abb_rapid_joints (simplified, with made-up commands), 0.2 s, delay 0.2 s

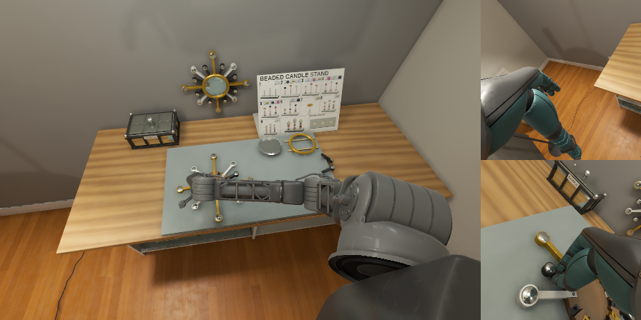R joints 1 34 -17 99 -1 -70 64, 505 -377 32, 1 -1 -100, 78 -63 2, 0, tips 15 36 124, 16 57 126, 6 44 65, -10 42 57. L joints 77 37 -58 111 53 -100 60, 548 119 442, 0 0 -100, -100 0 0, 96, tips 15 12 123, 21 -106 124, 4 -106 125, -13 -107 122. Torso joints 540. Base. Head -68 54. Camera 188 -68 815, 22 -55 -81, -93 -38 0
T_ROB_R: MoveAbsJ [1.2,33.6,-17.2,98.6,-1.2,-70.0,64.2], v10, fine, tool0;
T_ROB_R: g_MoveTo 0.0;
T_ROB_R: Set_thumb [15.3,35.9,124.3];
T_ROB_R: Set_index [15.9,56.7,125.8];
T_ROB_R: Set_middle [6.5,44.3,64.8];
T_ROB_R: Set_ring [-9.9,42.1,57.1];
T_ROB_L: MoveAbsJ [76.7,37.2,-58.2,111.4,53.1,-99.7,59.8], v10, fine, tool0;
T_ROB_L: g_MoveTo 96.0;
T_ROB_L: Set_thumb [15.0,12.0,123.1];
T_ROB_L: Set_index [21.1,-105.6,124.2];
T_ROB_L: Set_middle [4.0,-106.2,125.3];
T_ROB_L: Set_ring [-12.6,-106.9,121.5];
Set_torso [539.6];
Set_base [0.0,0.0,0.0];
Set_head [-67.9,53.8];

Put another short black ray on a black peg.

T_ROB_R: MoveAbsJ [1.1,33.4,-17.7,98.6,-2.7,-70.0,64.7], v10, fine, tool0;
T_ROB_R: g_MoveTo 7.6;
T_ROB_R: Set_thumb [15.1,30.2,124.5];
T_ROB_R: Set_index [14.9,62.4,126.0];
T_ROB_R: Set_middle [6.4,44.2,64.6];
T_ROB_R: Set_ring [-9.9,41.3,57.9];
Set_base [-0.1,0.0,0.0];
